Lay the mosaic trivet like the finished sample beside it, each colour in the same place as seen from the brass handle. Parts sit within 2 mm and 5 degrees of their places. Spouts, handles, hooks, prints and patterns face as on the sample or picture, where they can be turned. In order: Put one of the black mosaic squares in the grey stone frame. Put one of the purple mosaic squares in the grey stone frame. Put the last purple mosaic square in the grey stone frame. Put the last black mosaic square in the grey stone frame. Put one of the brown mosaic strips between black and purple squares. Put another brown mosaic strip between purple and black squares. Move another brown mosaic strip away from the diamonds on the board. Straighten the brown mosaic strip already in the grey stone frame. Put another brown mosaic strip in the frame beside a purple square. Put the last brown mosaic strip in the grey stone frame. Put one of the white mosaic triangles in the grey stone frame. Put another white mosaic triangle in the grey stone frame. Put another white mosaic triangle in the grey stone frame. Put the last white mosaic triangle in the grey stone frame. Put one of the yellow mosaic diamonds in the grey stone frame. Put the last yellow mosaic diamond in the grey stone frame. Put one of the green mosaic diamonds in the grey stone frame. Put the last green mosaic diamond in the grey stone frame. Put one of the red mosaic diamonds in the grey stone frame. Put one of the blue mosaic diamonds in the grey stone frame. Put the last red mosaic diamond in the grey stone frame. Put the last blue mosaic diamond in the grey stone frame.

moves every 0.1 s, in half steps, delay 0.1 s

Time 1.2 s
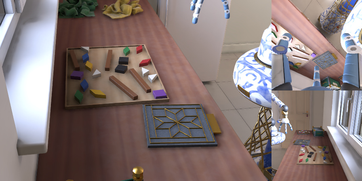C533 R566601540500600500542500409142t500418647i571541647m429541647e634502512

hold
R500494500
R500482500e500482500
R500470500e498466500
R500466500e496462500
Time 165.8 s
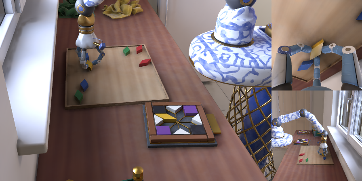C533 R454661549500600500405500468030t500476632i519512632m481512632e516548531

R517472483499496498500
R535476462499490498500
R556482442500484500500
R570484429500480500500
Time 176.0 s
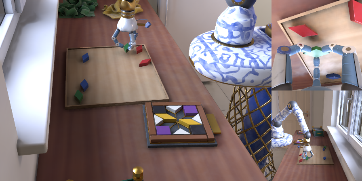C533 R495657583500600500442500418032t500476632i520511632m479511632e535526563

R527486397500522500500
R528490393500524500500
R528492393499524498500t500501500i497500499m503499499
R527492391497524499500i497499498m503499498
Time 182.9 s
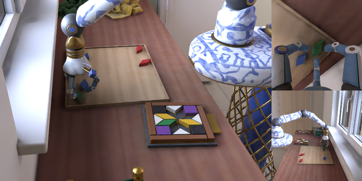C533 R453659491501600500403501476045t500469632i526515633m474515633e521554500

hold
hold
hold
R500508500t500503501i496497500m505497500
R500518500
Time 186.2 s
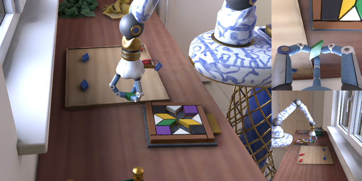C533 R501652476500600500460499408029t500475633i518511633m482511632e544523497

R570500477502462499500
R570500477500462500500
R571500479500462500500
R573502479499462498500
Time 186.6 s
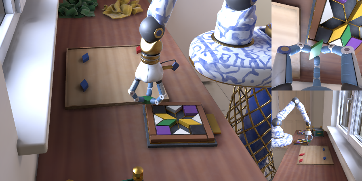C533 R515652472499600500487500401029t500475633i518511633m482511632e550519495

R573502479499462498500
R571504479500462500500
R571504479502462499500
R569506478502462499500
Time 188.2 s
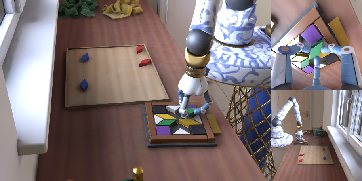C533 R547657462500600500545500411029t500475633i518511633m482511632e562517487

R502514499
R500514500
R500510500
R500506500
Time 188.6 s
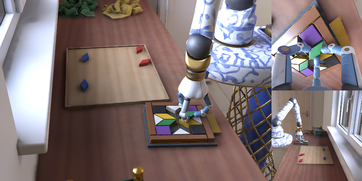C533 R548660462500600500546500411029t500475633i518511633m482511632e561519485

R500502500
hold
hold
Rt500502499i499498500m501498500
Rt500499500i499500500m501500500
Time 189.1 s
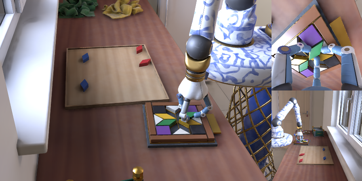C533 R548660462500600500546500411029t500475633i518511633m482511632e561520485

Ri501501500m499501500
Rt500498500i502501500m498501500
Rt500497500i503501500m497501500
Rt500496500i504502500m497502500
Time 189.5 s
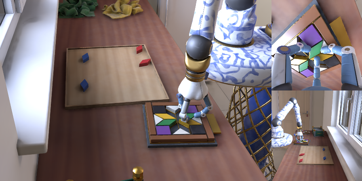C533 R548660462500600500546500411031t500474633i518512633m481512633e561520485

Rt500493500i509504500m493504500
Rt500494500m494503500
Rt500495500
Rm497501500
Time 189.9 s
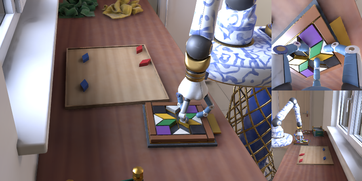C533 R548660462500600500546500411045t500467633i526515633m476515633e561520485

R501494502t500501500
R499484503t500504500m498501500
R492478513500508500500i499500500m499500500
R483480529500518500500
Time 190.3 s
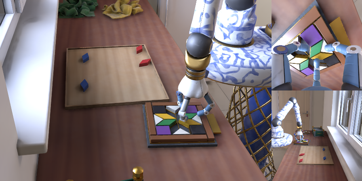C533 R547658462500600500546500411047t500468633i528516633m473515633e561519486

R473484543500528500500i499499500m501500500
R466486554500536500500
R463488564500538500500
R461492569500540500500
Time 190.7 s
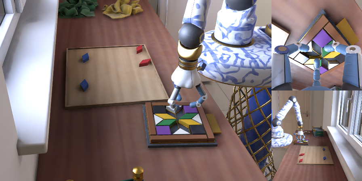C533 R542655472500600500526500403045t500470633i527515633m474515633e559515492

R461494569500540500500
R463496570500538500500
R463496575502538499500
R463498577502540499500
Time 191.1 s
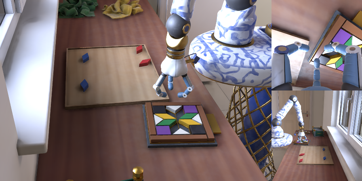C533 R534653487500600499497499400045t500470633i526515633m474515633e554513501

R465498576500540500500
R467498580500538500500
R467500582500538500500
R470502583503540501500
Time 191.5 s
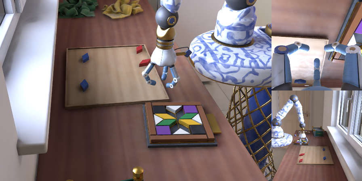C533 R527653503500600499469499405045t500470633i526515633m474515633e549512511

R472502582503540501500
R476500583500538500500
R477502585500538500500
R479504584500540500500
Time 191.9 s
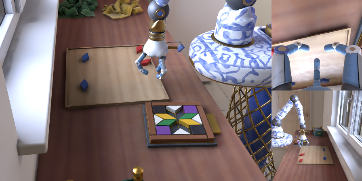C533 R521653520500600499443499418045t500470633i526515633m474515633e544512522

R482504581502540499500e486506539
R482504583502540499500e488506538
R484506580501538502500e489508542
R486508579501538502500
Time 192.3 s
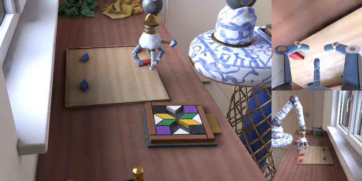C533 R517654537500600500422500438045t500470633i526515633m474515633e541513532

R489508576500538500500
R491510571500538500500
R494514561500534500500
R496516548502526499500
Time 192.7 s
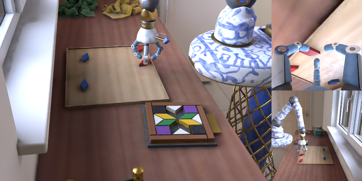C533 R515656553500600499408500462045t500470633i526515633m474515633e539516542

R496512531502518499500
R498508513
R499506504
hold
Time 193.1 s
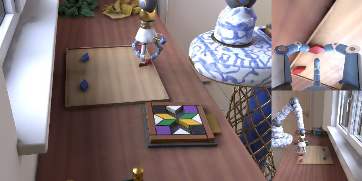C533 R515659558500600500404500472045t500470633i526515633m474515633e537518546

hold
hold
R500508500i497499500m502498500
R500518500500502500500t500503500i496498500m504497500
R500516500i496498500
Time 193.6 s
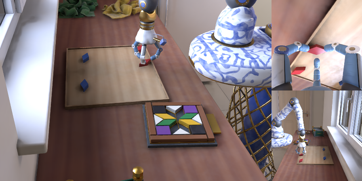C533 R515660559500600500404500472043t500470633i525514633m475515633e536519547

R500510500t500504500i496498500m504498500
Rt500505500i496498500m504498500
Ri496498500m504498500
Rt500504500i496497500m504497500
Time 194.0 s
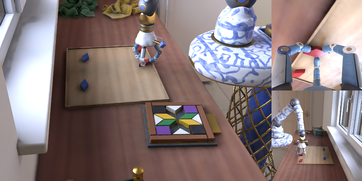C533 R514662559500600500404500472033t500475633i521512633m479512633e534521548

Rt500499499i499499499m501499499
Rt500501498i496498497m504498497
hold
R501498502
R501488502i497499499m503498499
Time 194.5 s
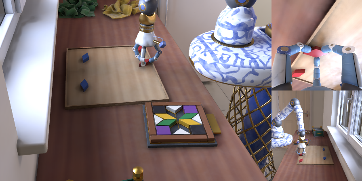C533 R514662559500600500404500472031t500475632i520511632m480511632e534521548

R502476499
R501470491500498500500i497500499
R503470480500496500500
R504474452500494500500
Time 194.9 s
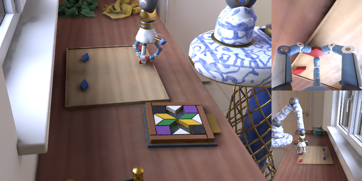C533 R515658558500600500404500472031t500475632i520510632m480511632e537518546

R509478423500490500500m504498498
R514482402500486500500
R518486394500486500500
R520490393500486500500
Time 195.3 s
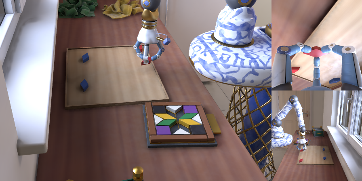C533 R516654544500600500406500465031t500475632i519511632m480511632e541513535

R522492393497486499500
R524494394497486499500
R527496395498486501500
R531498396500486500500
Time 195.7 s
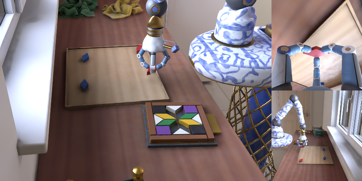C533 R521652522500600500410500456031t500475632i519511632m480511632e546511520

R533498395499488498500
R537498396499488498500
R538500398498486501500
R541502399498486501500e541508437
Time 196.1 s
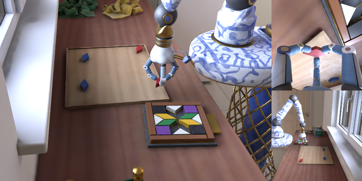C533 R527652500500600501415500448031t500475632i519511632m480511632e553511506

R543504400497486499500e541510437
R543508404499486498500e538514444
R542512413500486500500e533516450
R534514433498490501500e525516462
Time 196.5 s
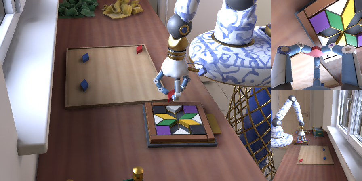C533 R536653479500600501421500439031t500475632i519511632m480511632e562514492

R524514453497492499500
R512510474t500501500m503497498
R505506490
hold
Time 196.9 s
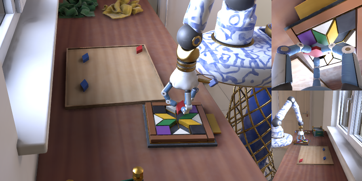C533 R541656468500600500424500435031t500475632i519511632m480511632e566517485

hold
hold
hold
R500502500500498500500
R499504498500496500500
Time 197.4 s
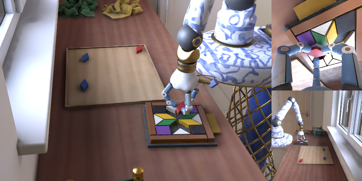C533 R541656468500600500424500435031t500475632i519510632m480511632e565517485

R499508498500496500500
R501512497
R501516497
R499516498
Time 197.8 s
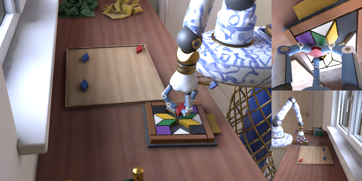C533 R541658467500600500426500433031t500475632i519510632m480511632e564518484

R498510501
R501504502
hold
R500500500
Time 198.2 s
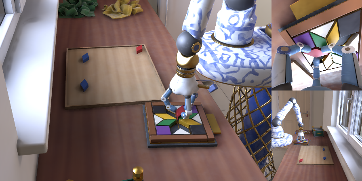C533 R541660467500600500426500433031t500475632i519510632m480511632e563520483

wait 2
Ri499500499
Rt500501500i499500500m501499500
Rt500499500i501500500m499500500
Rt500498500i501501500m499501500
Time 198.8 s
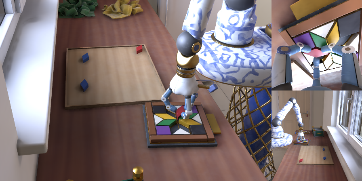C533 R541660467500600500426500433031t500475632i519510632m480511632e563520483

Rt500497500i502501500m498501500
Rt500497500i503502500m497502500
Rt500494501i506504500m495503500
Rm496503500
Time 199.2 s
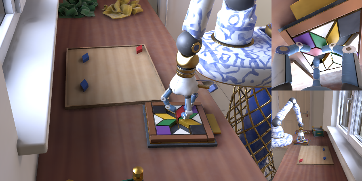C533 R541660467500600500426500433035t500473632i521511632m478511632e563520483

hold
Rt500497500
R500498500
R499490503t500499500
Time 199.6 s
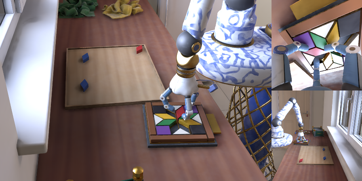C533 R541660467500600500426500433046t500468632i526515632m474515633e563520483

R493480509500498500500t500502500
R474478528
R450482551501498502500t500502500
R434486570501496502500
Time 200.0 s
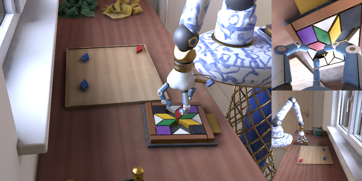C533 R538656471500600500426500432045t500469633i526515632m474515633e563518486

R425488582500494500500t500501500
R422492585
R422494585500496500500
R422496585501496502500
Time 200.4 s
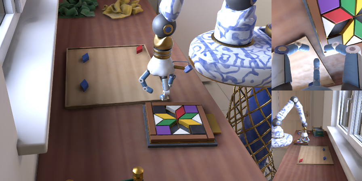C533 R522654488500600499429500430045t500470633i526515632m474515633e552516498

R421496587501494502500
R421498587
R422498585503496501500
R422500585503496501500
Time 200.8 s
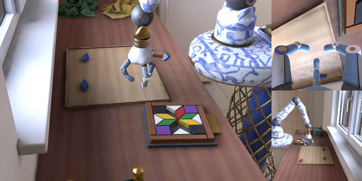C533 R506654506500600499431500427045t500470633i526515632m474515633e542517511

R422500585501496502500
R420500585500496500500
R422502585500494500500e465528544
R422502585501494502500
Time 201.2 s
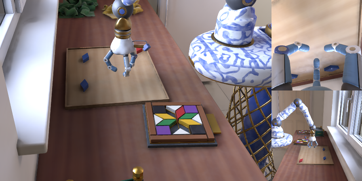C533 R489654524501600500434500425045t500470633i526515632m474515633e534521522

R422502585501496502500
R422504585501496502500
R424506584501496502500
R424506584501496502500
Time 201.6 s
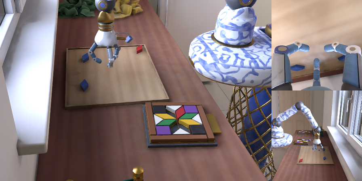C533 R473655541501600500437500423045t500470633i526515632m474515633e526529532

R424508584501496502500
R425510582501496502500
R429512576501496502500
R442514563501496502500
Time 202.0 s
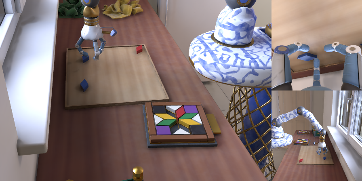C533 R457657559501600500439500421045t500470633i526515632m474515633e519541542

R459514546
R477510525
R491508510
hold
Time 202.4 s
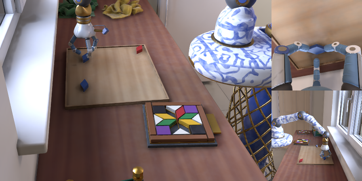C533 R449660567501600500440500420045t500470633i526515632m474515633e515552549

R499500498
hold
hold
R500510500t500504500i498499500m503499500
R499518498t500506500i496498500m505498500
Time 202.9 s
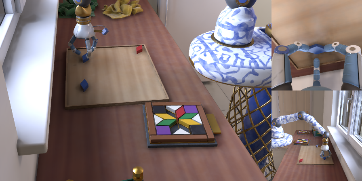C533 R449660567500600500440500420045t500470633i526515632m474515633e515553549

R499516498t500506500
R498508501t500504500i496498500m504498500
R498502501t500503500i496498500m504497500
R500502500i496498500m504497500
